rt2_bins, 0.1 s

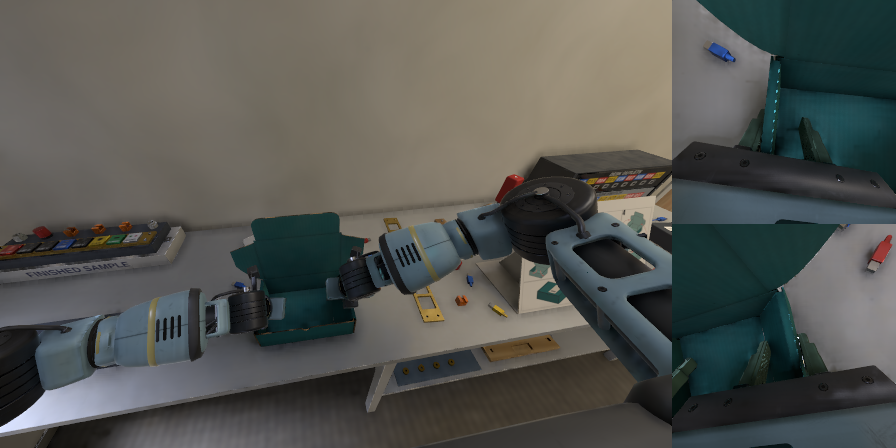R 522 -86 828, 43 7 -90, -3 -100 -9, 40. L 528 122 807, 55 0 -84, -11 -99 -7, 44. Base. Camera 163 -13 1389, 76 -12 -64, -15 -99 0

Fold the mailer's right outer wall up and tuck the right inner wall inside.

0 129 127 123 123 117 127 255 128 128 128 128 128 128 154 128 128 128
